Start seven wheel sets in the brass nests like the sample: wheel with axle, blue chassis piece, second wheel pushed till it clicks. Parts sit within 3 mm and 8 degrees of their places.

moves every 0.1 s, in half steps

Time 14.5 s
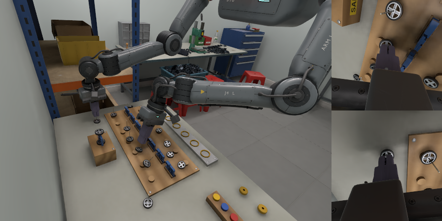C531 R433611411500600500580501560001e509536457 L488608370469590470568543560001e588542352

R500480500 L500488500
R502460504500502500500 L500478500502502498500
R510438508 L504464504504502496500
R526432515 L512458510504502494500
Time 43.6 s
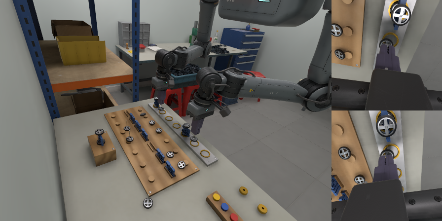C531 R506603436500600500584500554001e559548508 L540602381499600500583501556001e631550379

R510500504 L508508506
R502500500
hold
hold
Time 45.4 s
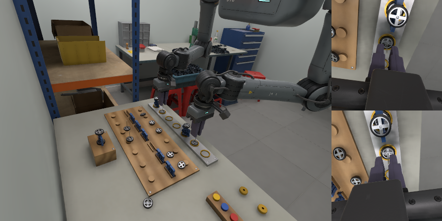C531 R506604436500600500584500554012e559548508 L540604381500600500583500556012e630551380

R451488471e479512457 L451488469500502500500
R431496456 L431494456
R414498446 L414496448500502502500
R412498447 L412500447500504502500
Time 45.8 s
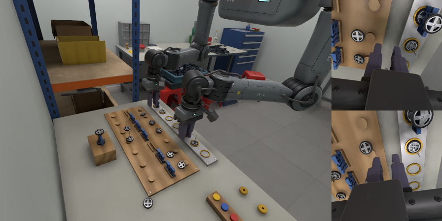C531 R492603427500600500584500554020e551551494 L526603373500600500583500555020e616552381

R421502450500502500500 L421504450500504500500
R431506456 L429506456
R445510464 L443510466498502500500
R459514473 L459514473
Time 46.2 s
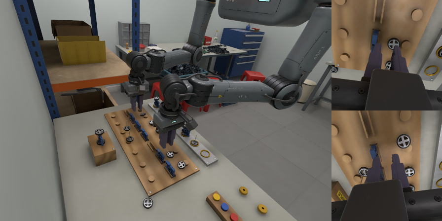C531 R476604417500600501585499553020e540551480 L510604363500600500585500553020e599550378

R476514485 L475512483
R486512492 L486510490
R494506498
R498500498
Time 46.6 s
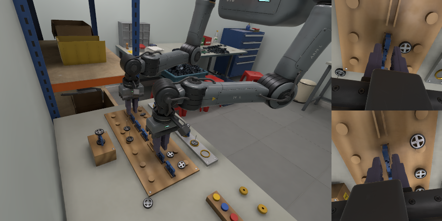C531 R472606415500600500585500553020e538551476 L506606360500600500585500553020e595549377

R500500500
hold
R500502500 L500502500
R500508500 L500510500
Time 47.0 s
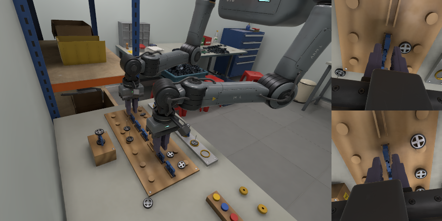C531 R472607415500600500585500553020e538551476 L506607360500600500585500553020e595550377

R500516500498500500500 L500518500496500498500
R500522500 L500522502
R500524500 L500522500
R500518500 L500516500
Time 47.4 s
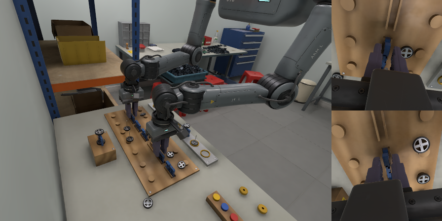C531 R472612415500600500585500553020e539551475 L506612360501600498585500553020e595549376

R500510500 L500510500
R500504500 L500506500
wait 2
R500500500500500500487 L500500500500500500487
hold
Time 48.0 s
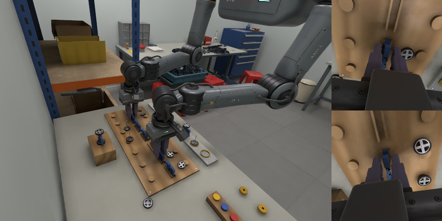C531 R472612415500600499585500553020e539551475 L506613360501600498585500553020e595549376

hold
hold
hold
hold
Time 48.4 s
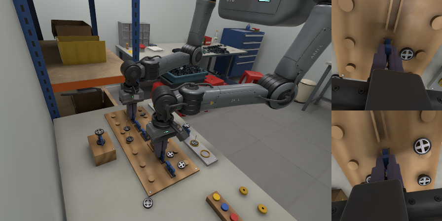C531 R472612415500600499585500553008e539551475 L506613360501600498585500553008e595549376

R500498500 L500496500500500500497
R500484500500500500497 L500482500
R502466502 L502468500
R512452508 L512454508
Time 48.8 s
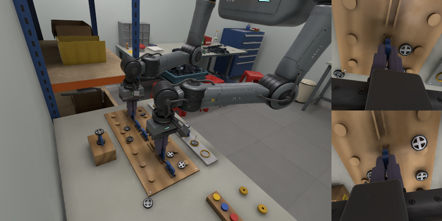C531 R473607415500600499585500553008e539551476 L506607360501600498585500553008e595549376

R527446517 L527446517
R549458529 L547458531502500500500
R565476540 L565476540e564510506
R582490552 L581490548
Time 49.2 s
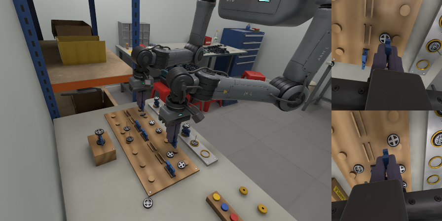C531 R484599422500600499585501553008e543552486 L518599368500600499585500553008e605551377

R590498553 L588496553502502500500
R581500550 L582500552
R569498544 L571500544502500500500
R555498534 L555498532
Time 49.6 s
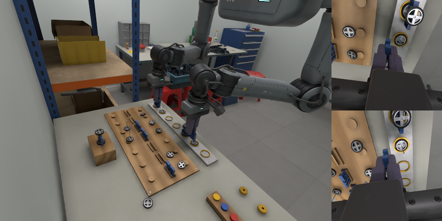C531 R502598433500600499585501553008e555550503 L535599378500600500585500553008e624551379

R543500527 L543498527
R529500517 L529500517
R516500510 L514500510
L506500504
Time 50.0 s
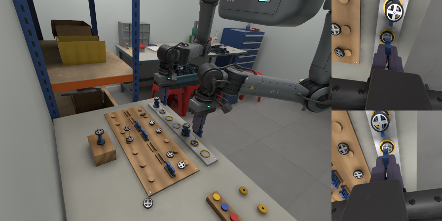C531 R507599436500600499585500553008e558548510 L541599382500600500585500553008e631550378

hold
R500500500
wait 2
R500502500 L500502500
R500504500 L500504500502500502500
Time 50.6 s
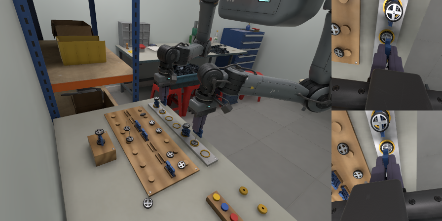C531 R507599436500600499585500553008e558548510 L541599382500600500585500553008e631550378

R500506500 L500506500
R500508500 L500508500
R500510500 L500510500
R500510500 L500510500
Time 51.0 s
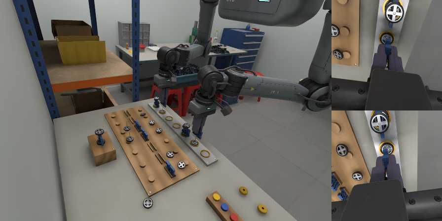C531 R507601436500600500585500553008e559548509 L541601382499600501585500553008e632550379

hold
hold
L500500500
hold
R500502500 L500502500
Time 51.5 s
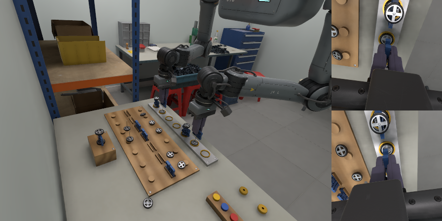C531 R507601436500600499585500553008e559548509 L541601382499600501585500553008e632550379

R500514500 L500512500
R500526500 L500524500
R502532500 L502532500
R502532500 L500534500
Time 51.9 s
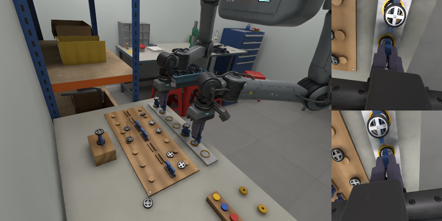C531 R508607436500600500585500553008e561548508 L541607382500600501585500553008e632550380

R500524500 L500526500
R498516500502500500510 L500516500500500500510
hold
R498500500500500500500
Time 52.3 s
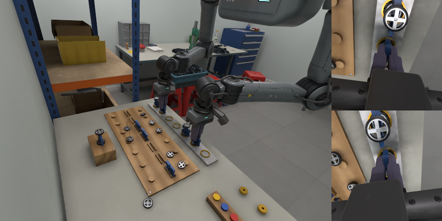C531 R507610436500600500585500553008e562548506 L541610382500600501585500553008e632550381

hold
R502500500
hold
L500498500
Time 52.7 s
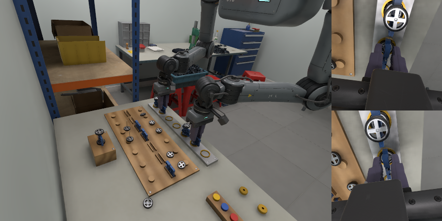C531 R507610436500600500585500553018e562548506 L541610382500600501585500553018e632550381

R500492500 L500486500
R500484500 L500476500
R498488500 L500482500
Re490502502
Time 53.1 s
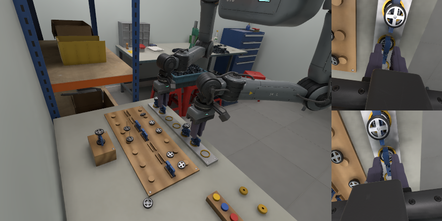C531 R507608436500600500585500553018e561548507 L541606382499600501585500553018e632550380

Re484502502
Re482502501
R500492500500500500522 L494494496500508500522
R496476498498498498500 L486482488500522500500
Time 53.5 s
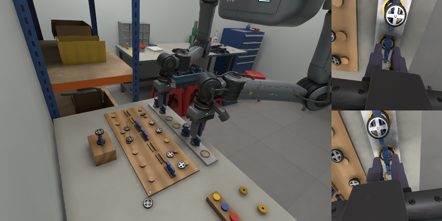C531 R507606436501600500585500553018e558548508 L540605381500600501587500548018e631550380

R484470492494494494500 L471478481500540500500
R465478483492490490500e508512448 L457484471500556500500
R451488477490488486500e508514422 L451492463498566500500
R443496476486486484500e503512404 L451496463498572500500
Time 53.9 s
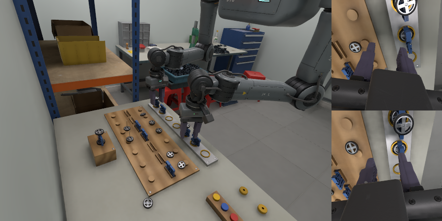C531 R499602433510599493580497560040e560551497 L531602374500600500600500506040e623552383

R445502476483484482500e493508400 L453502467500574500500
R449508477485484482500e479502409 L455508469500572500500
R453514481488484486500e472498423 L455512469500568502500
R461520483490486488500 L461520471500564502500
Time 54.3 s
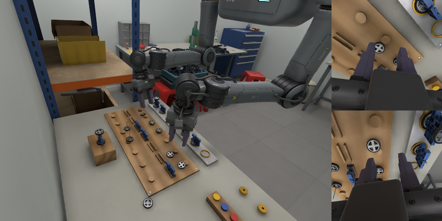C531 R488604428523596484572495570040e556551476 L521605367500600501588500453040e611552384

R472524487492490488500 L469528479500556500500
R480526491492492492500 L478530485500544500500
R486524494494494496500 L486528488500532502500
R494516496 L494522494500522500500
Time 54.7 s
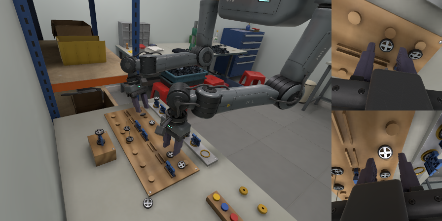C531 R484610426530593480567494574040e551550467 L517611364500600501569500428040e604551380

R498508498500500498500 L498512498500512500500
L498504500
L500502500
hold
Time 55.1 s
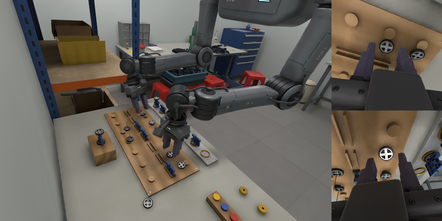C531 R484610425531593480567494574040e550550466 L516612364500600501567500425040e603551379

hold
Re492502504
hold
R498500500e488502506
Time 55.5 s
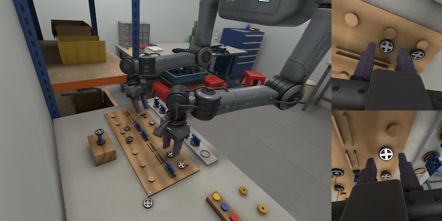C531 R484610426530593480567494574040e549550467 L516612364500600501567500425040e604551379

R500504500e488500504 L500502500
R506514498500498500500e496500498 L500514500
R512524496500498498500e500498492 L500526500
R510522494e500498490 L502524500498500500500
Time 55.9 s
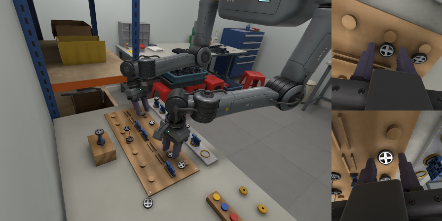C531 R485614425531593480567493574040e548550466 L516616364500600500567500425040e603551378

R506516496500500500460e500498492 L500516498498500500460
R502508498 L500510500
hold
L500500500
